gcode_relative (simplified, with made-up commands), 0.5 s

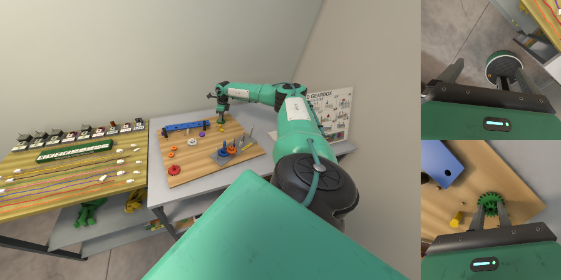R 597 -660 36, 0 0 -100, 46 -89 0, 27. L 534 299 267, 0 0 -100, 0 -100 0, 110. Base. Head -46 44. Camera 112 -60 584, 50 -51 -70, -72 -70 0

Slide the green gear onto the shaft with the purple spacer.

T1 G91 G1 X-1.4 Y1.3 Z16.1 A0.1 B0.1 C-0.2 S17.6
